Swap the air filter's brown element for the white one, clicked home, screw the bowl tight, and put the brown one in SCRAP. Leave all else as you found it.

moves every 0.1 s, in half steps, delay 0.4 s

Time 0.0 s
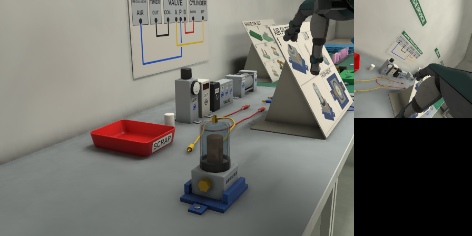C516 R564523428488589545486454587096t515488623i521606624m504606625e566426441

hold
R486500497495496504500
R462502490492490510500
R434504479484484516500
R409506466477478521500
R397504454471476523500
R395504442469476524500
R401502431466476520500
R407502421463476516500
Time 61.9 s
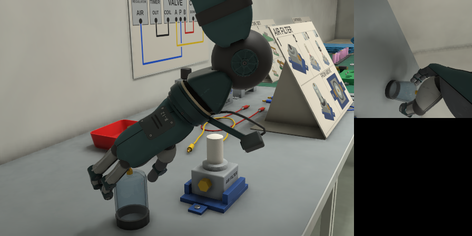C516 R484562372469581549416500446057t515511624i521583625m504583625e500432366

Ri500501500m500495500
Rt500504500i500498500m500499500
Rt501510499i500494499m500499499
Rt501514499i500492499m500498499
hold
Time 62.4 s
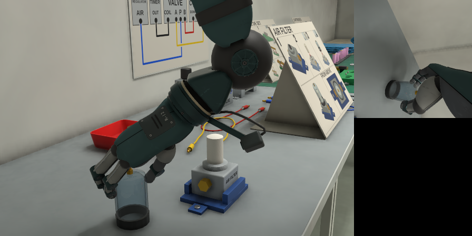C516 R484562372469581549416500446048t515515624i521578625m504577625e500432366

R500484500i500492499m500495499
R500454500
R500422500
R500398500t500512498m500496499
R501388503
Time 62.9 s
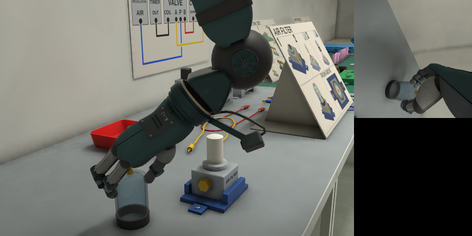C516 R484562372469581549416500446045t515516624i521577625m504576625e500432366

R505384507500502500500
R524404523500508500500
R551436544500516500500
R576470561500522500500
R589492566502524501500
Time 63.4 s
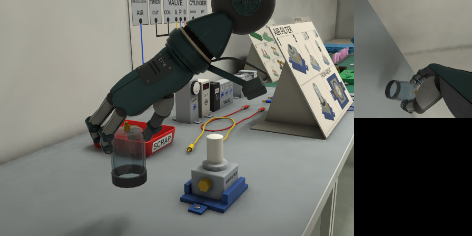C516 R484542371469581549416500446045t515516624i521577625m504576625e498412366

R599504560502526501500
R603506553500528500500
R588514540500524500500
R557530525502516501500
R529534514
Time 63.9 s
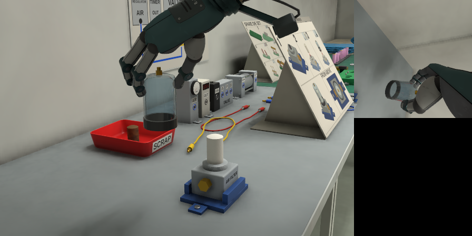C516 R498528382475582552409500458045t515516624i521577625m504576625e500402377

R510520506
R503506502
hold
hold
hold
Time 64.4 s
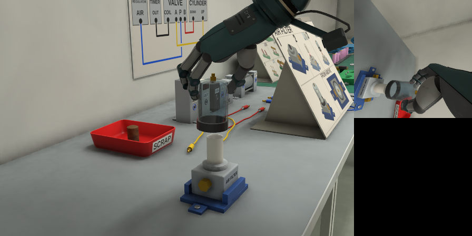C516 R517533390484581556404499473045t515516624i521577625m504576625e504416391

R501516498
R502534497499498497500
R502548497
R499550497
R501544498
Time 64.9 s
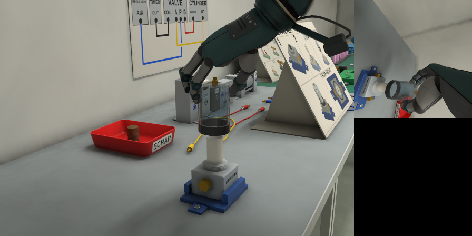C516 R517534390484581556404500474045t515516624i521577625m504576625e504417391

R501534498
R501524498
R500518500
R500510500
hold
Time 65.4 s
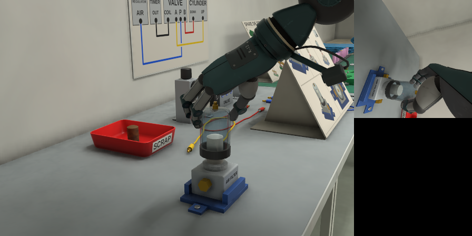C516 R517544390485581556404501473045t515516624i521577625m504576625e505427391

hold
hold
R498502503483516497500t503512498
R496500507467532493500
R496498511456546494500
R497500510452552496500
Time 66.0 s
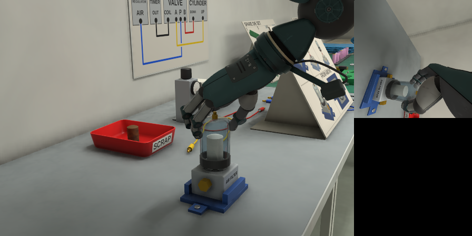C516 R517548390484581556404500473045t514516624i521577625m504576625e505430390

R498500508453558501500
R500500509456560505500
R500500509458562509500t505512499i499492499
R501502507461562513500
R502502505462562518500
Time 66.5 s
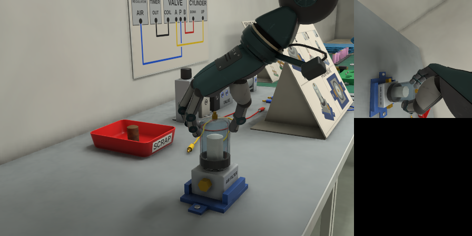C516 R517548390500594534400500501045t514517624i522577625m504575625e506421395

R504502505465562522500
R504502505467562527500
R505502503469560531500
R505504503471558536500
R506504501472556542500
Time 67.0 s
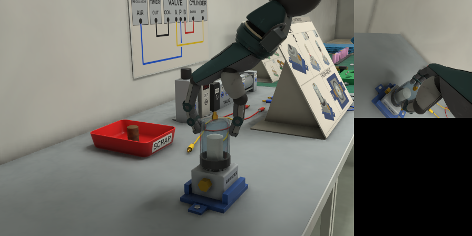C516 R517548391499600498414500552045t514516624i521577625m504575625e508417400

R507504499475552548500
R507506499478546552500
R505506498481540554500
R504506500484530549500
R503504499491518532500
